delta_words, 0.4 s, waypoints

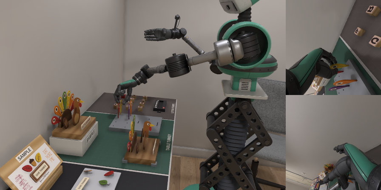R 80 131 1628, -37 1 -93, -93 5 37, 96, tips 15 -12 123, 21 106 124, 4 106 125, -13 107 122, -28 104 102. L -93 495 1411, -17 84 -52, 98 8 -20, 13, tips 15 -33 124, 24 -61 126, 6 -61 126, -10 -40 66, -22 -39 59. Base. Camera 589, 2 30 95, 100 -5 0

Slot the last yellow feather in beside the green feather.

R right 0 L right 1 close 10t500495500i500505500m500506500r500500500l500500499 B500500500
